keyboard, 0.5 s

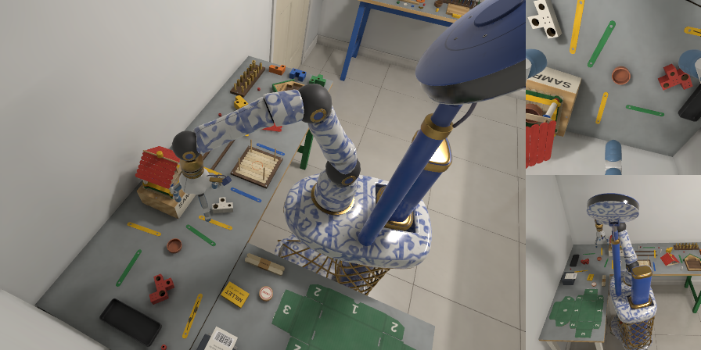R -169 863 543, 0 100 0, -56 0 -83, 119, tips 0 -68 147, 58 34 147, -58 34 147. Base. Camera 1183, 2 80 60, 100 -3 0

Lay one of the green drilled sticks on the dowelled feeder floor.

> a1 f46 w1 x34 thumb 0 11 0 index -14 -8 0 middle 14 -8 0
